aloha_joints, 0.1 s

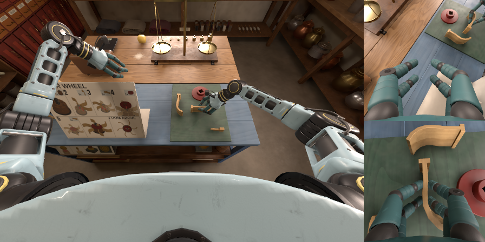R joints 52 43 -73 82 96 -56 28, 505 -118 46, 4 57 -82, 100 -6 0, 2, tips 18 -7 130, 19 11 131, -19 10 131, -19 -8 130. L joints 51 45 -29 75 -99 86 -137, 602 289 231, 28 -50 -82, -86 -50 1, 23, tips 19 20 131, 19 -20 131, -19 -20 131, -19 19 131. Torso joints 692. Base. Camera 118 1 632, 46 0 -89, 0 -100 0
[0.890, 0.790, -0.515, 1.304, -1.724, 1.496, -2.396, 0.21, 0.019, 0.020, 0.131, 0.019, -0.020, 0.131, -0.019, -0.020, 0.131, -0.019, 0.019, 0.131, 0.902, 0.750, -1.270, 1.426, 1.669, -0.974, 0.486, 0.02, 0.018, -0.007, 0.130, 0.019, 0.011, 0.131, -0.019, 0.010, 0.131, -0.019, -0.008, 0.130, 0.692, 0.000, 0.000, 0.000]

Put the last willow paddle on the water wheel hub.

[0.986, 0.808, -0.530, 1.386, -1.736, 1.615, -2.176, 0.21, 0.019, 0.020, 0.131, 0.019, -0.020, 0.131, -0.019, -0.020, 0.131, -0.019, 0.020, 0.131, 0.960, 0.833, -1.243, 1.584, 1.645, -1.014, 0.657, 0.00, 0.018, 0.015, 0.117, 0.019, -0.022, 0.109, -0.019, -0.023, 0.109, -0.019, 0.023, 0.109, 0.692, 0.000, 0.000, 0.000]
